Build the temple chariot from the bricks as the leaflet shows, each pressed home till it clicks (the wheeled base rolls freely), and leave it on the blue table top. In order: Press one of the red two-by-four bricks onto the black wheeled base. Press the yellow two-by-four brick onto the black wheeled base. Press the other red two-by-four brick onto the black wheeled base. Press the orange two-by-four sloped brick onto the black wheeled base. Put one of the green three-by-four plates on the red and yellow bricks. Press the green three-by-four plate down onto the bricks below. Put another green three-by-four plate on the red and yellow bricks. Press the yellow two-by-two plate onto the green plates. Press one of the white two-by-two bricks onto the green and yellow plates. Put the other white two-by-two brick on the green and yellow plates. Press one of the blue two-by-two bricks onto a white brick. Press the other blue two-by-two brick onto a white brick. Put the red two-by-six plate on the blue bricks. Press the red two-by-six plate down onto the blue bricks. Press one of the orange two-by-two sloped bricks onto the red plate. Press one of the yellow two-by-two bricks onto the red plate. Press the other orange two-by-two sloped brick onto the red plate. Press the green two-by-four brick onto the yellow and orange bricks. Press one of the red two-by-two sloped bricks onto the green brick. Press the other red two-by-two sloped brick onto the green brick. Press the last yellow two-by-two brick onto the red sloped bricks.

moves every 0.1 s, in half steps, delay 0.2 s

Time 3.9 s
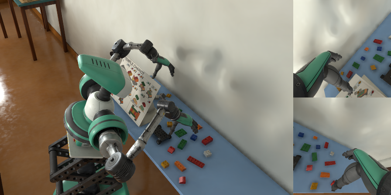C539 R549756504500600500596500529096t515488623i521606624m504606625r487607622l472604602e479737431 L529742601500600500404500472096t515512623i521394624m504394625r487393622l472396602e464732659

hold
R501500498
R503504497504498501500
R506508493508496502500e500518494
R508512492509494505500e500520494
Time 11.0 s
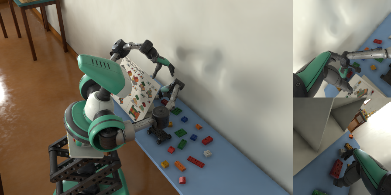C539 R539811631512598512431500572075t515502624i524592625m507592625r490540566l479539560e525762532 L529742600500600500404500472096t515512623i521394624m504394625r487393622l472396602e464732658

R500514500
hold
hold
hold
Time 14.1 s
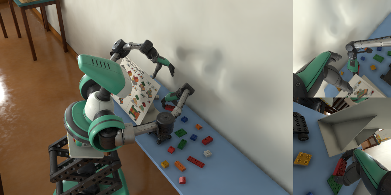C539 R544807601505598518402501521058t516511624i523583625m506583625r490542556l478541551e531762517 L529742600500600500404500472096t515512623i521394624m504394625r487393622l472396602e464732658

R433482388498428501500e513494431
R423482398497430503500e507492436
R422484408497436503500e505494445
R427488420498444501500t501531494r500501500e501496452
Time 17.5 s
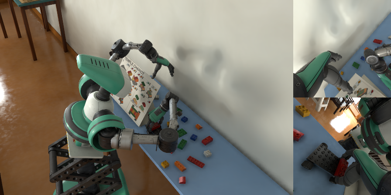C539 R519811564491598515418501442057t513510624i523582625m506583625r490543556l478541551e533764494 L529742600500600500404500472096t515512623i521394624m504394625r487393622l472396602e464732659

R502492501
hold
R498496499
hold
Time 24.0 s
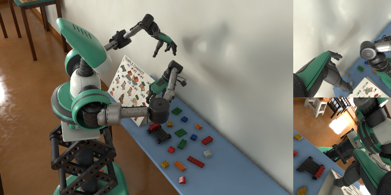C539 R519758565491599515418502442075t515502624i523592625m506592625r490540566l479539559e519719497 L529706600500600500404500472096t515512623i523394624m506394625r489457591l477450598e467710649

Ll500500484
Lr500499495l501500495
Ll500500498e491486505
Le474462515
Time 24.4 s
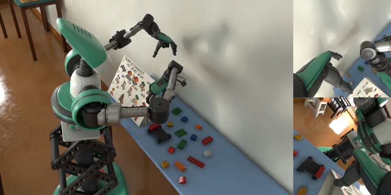C539 R519758565491599515418502442075t515502624i523592625m506592625r490540566l479539559e519719497 L529705600500600500404500472096t515512623i523394624m506394625r490460569l479461561e467710649

Re500502500 Le459442520
Le456436517
L498496499e456438512
Le457438506
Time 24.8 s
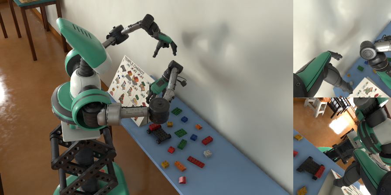C539 R519758565491599515418502442075t515502624i523592625m506592625r490540566l479539559e519719497 L529706600500600501404500472096t515512623i523394624m506394625r490460566l479461560e460700652

Le454438503
Le453440498
Le455440493
Le456440486
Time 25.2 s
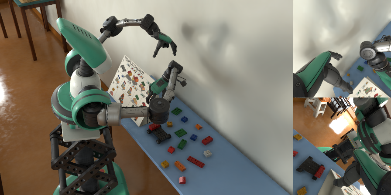C539 R519758565491599515418502442075t515502624i523592625m506592625r490540566l479539559e519720497 L529706600500600501404500472096t515512623i523394624m506394625r490460566l479461560e453691653

Le455442484
Le458444476
Le457444472
Le458444466
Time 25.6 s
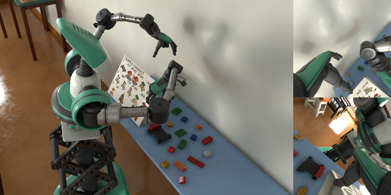C539 R519758565491599515418502442075t515502624i523592625m506592625r490540566l479539559e519719497 L529706600500600500404500472096t515512623i523394624m506394625r490460566l479461560e445679650

L499498497e460444460
Le469458466
hold
L499500502
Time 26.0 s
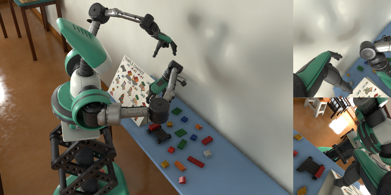C539 R519758564491599515418502442075t515502624i523592625m506592625r490540566l479539559e519719497 L529705600500600500404500471096t515512623i523394624m506394625r490460566l479461560e435665642

hold
hold
hold
R506494496500508500500t500496500i500504500m500505500e500490494 L498516510500514500500t500496501i501507501m500504500
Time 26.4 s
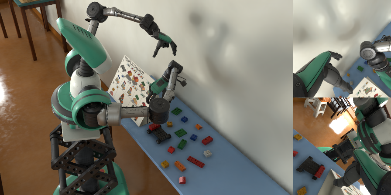C539 R519758565491599515418502442075t515502624i523592625m506592625r490540566l479539559e519720497 L529706601500600500404500471096t515512623i523394624m506394625r490460566l479461560e434665641

R515492495498518499500t500493500i500507500m500507500e500484489 L495538524502530501500t500490501i501508501m500510500e499548556
R533506492498538499500e501494477 L491564544504548502500t500490501i500507501m500510500e499584586
R547524491496554498500e500508468 L490580556504560502500i500504500m500505500
R560538486496568498500e500518457 L488596566503572503500
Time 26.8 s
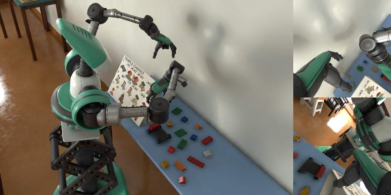C539 R522758564494599515412502453088t514495624i523599625m506598625r490540566l479539559e519718495 L528712604500600502401500490086t515503624i524402625m506402625r490460566l479461560e434674651

R565542483496576498500e500518457 L487604568506580502500t500492501i500505500m500504500r500500498l500500499
R568544480496580498500e497518454 L485608569506582500500t499500500i500501500m500501500r500500499l501500500
R568544482496580500500e495518455 L485608569506584500500t500501500
R568544482497580501500e494518457 L484610571506584500500i500498500r500500501
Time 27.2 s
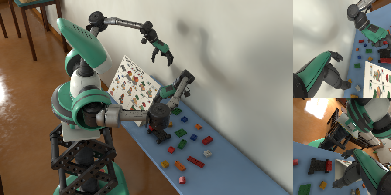C539 R535766561501599513400501502089t515495624i523599625m506599625r490540566l479539559e519721487 L526733618500600506409497541077t515498625i524407625m506406625r490460565l479461559e429693665

R570544483497580501500e493518458 L485610574505584498500
R570542483497580501500e492516460 L485608574506584496500t500501500
R570544483497580501500e493516465 L483610573506584496500
R568544482497580501500e492514467 L483608573507584494500
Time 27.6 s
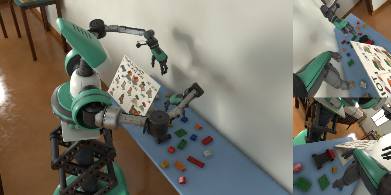C539 R549775557506600508417500555089t515495624i523599625m506599625r490540566l479539559e518725479 L523755633505600509447495584081t515501625i524405626m506405625r490460566l479461560e429706669

R570544483497580501500e491512468 L483608573505584493500
R569544485499580502500e492512473 L485608574505584493500
R569544485499580502500e494510478 L486610572502584494500
R569542485500578500500e494506483 L487606570503582493500
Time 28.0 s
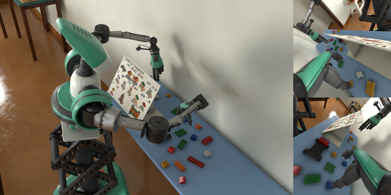C539 R563784554506600502459501591089t515495624i523599625m506599625r490540566l479539559e517728473 L520777648513599506502493600082t515502625i524405626m506405625r490460566l479461560e436714668

R570544483500578500500e496506488 L485606567503576493500
R570542483502580501500e498504495 L487600557502564494500
R570542483501580503500e500500504 L491592544502550496500
R569542485502580501500e505496515 L496572526502532496500
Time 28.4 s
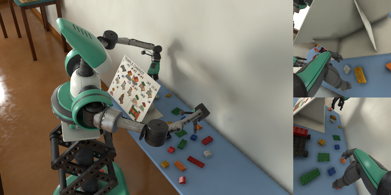C539 R578793550503600499513501599089t515495624i523599625m506599625r490540566l479539559e516729471 L517798661519598498551492586082t515502625i524405626m506405625r490460566l479461560e448723664

R568542487502578501500e507496525 L498554514503516499500
R563538489503572499500e508496529 L500528504503506499500
R554536490503562499500e509498536
R538534492503544499500
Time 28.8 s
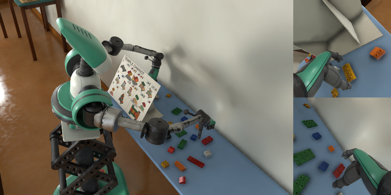C539 R591802547500600499562501578089t515495624i523599625m506599625r490540566l479539559e517728476 L517810664519598495563491577082t515502625i524405626m506405625r490460566l479461560e454729660

R524526495501528498500
R512518498499514497500
R504506502
hold
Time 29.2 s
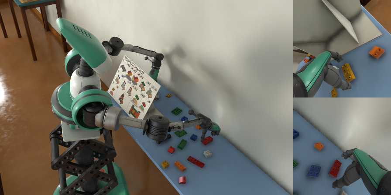C539 R597808546500600500579500561089t515495624i523599625m506599625r490540566l479539559e518729481 L517810664520598496563491577082t515502625i524405626m506405625r490460566l479461560e454729660

R497498501500500500500
hold
R500500500 L504506502t500496500i500504500m500505500
L511518500503502499500
R500500500 L513530499t500496500i500504500m500505500
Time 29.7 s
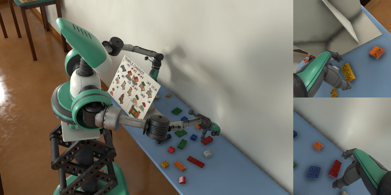C539 R597808546500600500579500561089t515495624i523599625m506599625r490540566l479539559e518729481 L517810664520598496563490577082t515501625i524405626m506405625r490460566l479461560e454729660

L509530499t500496500i500504500m500505500
L500524500t500496500i500505500m500505500
Lt500496500m500505500
Lt500496500i500505500m500505500
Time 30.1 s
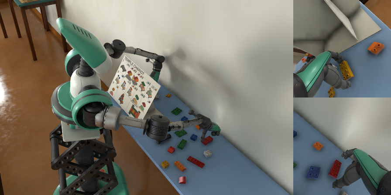C539 R597808546500600500579500561089t515495624i523599625m506599625r490540566l479539559e518729481 L519816664520598497564490576070t515496625i524411625m506412625r490460566l479461560e458733657

Lt500496500i500505500m500505500
Lt500496500i500505500m500505500
Lt500501500i500505500m501500500
L503490499t499500500i500501500m501500500
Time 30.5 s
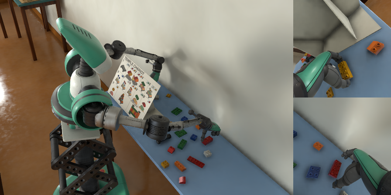C539 R597808546500600500579500561089t515495624i523599625m506599625r490540566l479539559e518729481 L519816664520598497564490576062t515493625i524416625m506416625r490460566l479461560e457733657

L504468495500498500500t500488500i500505500m500506499r500500499l500500499
L515446480500486500500t501474497i499509499m500512497r500500497l500500497
L528430457500470500500t502467495i499514499m499515497
L543424431500456500500r500500497l501500497e482456517
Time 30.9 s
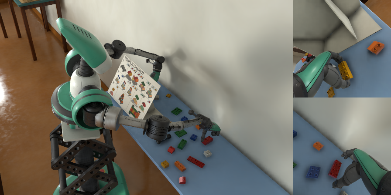C539 R597808546500600500579500561089t515495624i523599625m506599625r490540566l479539559e518729481 L519813664520598497563490577060t515492625i524417625m506417625r490460566l479461559e456730658

L556424411500444500500t502469494i499516498m499517496r500500497l501499497e487456512
L562430400500436500500m500517496e491460507
L566432395498432499500r500500497l500500498e495462502
L567432393498430499500r500500497l500500498e506460496
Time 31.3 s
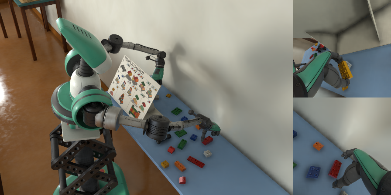C539 R597808546500600500579500561089t515495624i523599625m506599625r490540566l479539559e518729481 L528798650520598504535489593058t515490624i524417626m506417625r491460561l479461555e453721661

L568432392498430499500e513456488
L564436390499428497500r499499498l500499498e520452482
L559442386499424497500e524438473
L546456387501420498500e530426465
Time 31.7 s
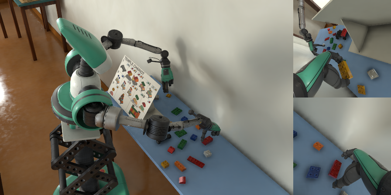C539 R597808546500600500579500561089t515495624i523599625m506599625r490540566l479539559e518729481 L542785629515598513487489599058t515490624i524418625m507417625r491460559l479460553e456713659

L532470390500420500500r500499499l500499499e533414446
L519482395501424498500e539396421
L504498405501428498500e540380387
L497504412501430498500r500499499e537380357
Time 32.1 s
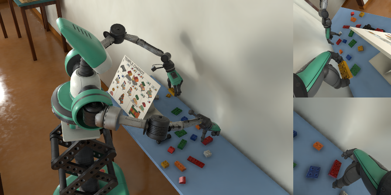C539 R597808546500600500579500561089t515495624i523599625m506599625r490540566l479539559e518729481 L550777607506598519438489577058t515490624i524418625m507417625r490459557l479459551e463696648

L486514427501434498500e528414367
L481518436501442498500e521452394
L476526443500446500500e521482422
L466536436500438500500e526504435
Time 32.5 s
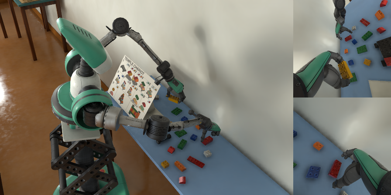C539 R597808546500600500579500561089t515495624i523599625m506599625r490540566l479539559e518729481 L548779590498598520409489541058t515490624i524418625m507418625r490458556l478459551e469678623

L454548423500426500500e537530450
L443560412501418498500e552562458
L441562411501414498500e557586465
L443562418500420500500e557604467
